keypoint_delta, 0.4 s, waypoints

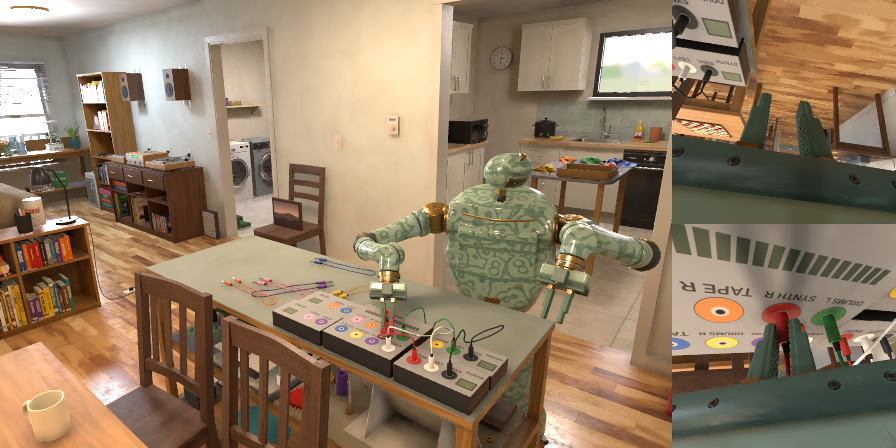R 134 674 1228, -11 81 -58, 98 -2 -20, 12. L 518 549 1014, -41 83 -39, 68 -1 -73, 27. Base. Camera 758, -1 28 96, 100 3 0

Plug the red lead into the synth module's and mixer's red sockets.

R500500500485502504515501498 L501500500498499500498499500 B500500500
